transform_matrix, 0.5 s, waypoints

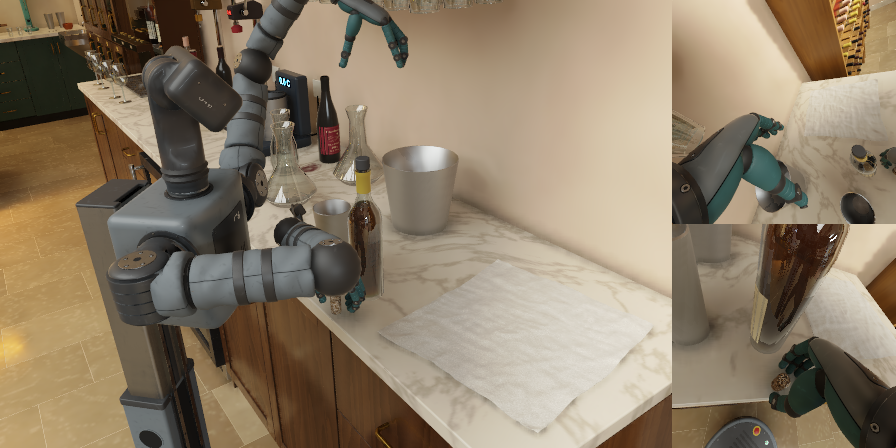R 243 188 36, -20 20 -96, 93 33 -12, 39, tips 15 19 124, 21 74 126, 4 73 125, -12 74 122, -28 75 109. L 302 371 490, 0 0 -100, -100 0 0, 96, tips 15 12 123, 21 -106 124, 4 -106 125, -13 -107 122, -28 -104 102. Camera 510 -784 716, -23 86 -45, 97 23 -6
right matrix: -0.296 0.935 -0.197 0.243 0.920 0.334 0.204 0.188 0.256 -0.121 -0.959 0.036; gripper: 0.039; thumb: 0.015 0.019 0.124; index: 0.021 0.074 0.126; middle: 0.004 0.073 0.125; ring: -0.012 0.074 0.122; little: -0.028 0.075 0.109
left matrix: 0.000 -1.000 -0.002 0.302 -1.000 0.000 -0.003 0.371 0.003 0.002 -1.000 0.490; gripper: 0.096; thumb: 0.015 0.012 0.123; index: 0.021 -0.106 0.124; middle: 0.004 -0.106 0.125; ring: -0.013 -0.107 0.122; little: -0.028 -0.104 0.102

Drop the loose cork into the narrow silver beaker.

right matrix: -0.296 0.935 -0.195 0.242 0.920 0.334 0.204 0.189 0.256 -0.119 -0.959 0.030; gripper: 0.021; thumb: 0.015 0.027 0.124; index: 0.021 0.061 0.126; middle: 0.004 0.063 0.125; ring: -0.012 0.064 0.122; little: -0.028 0.065 0.109
left matrix: 0.000 -1.000 -0.001 0.301 -1.000 0.000 -0.002 0.371 0.002 0.001 -1.000 0.490
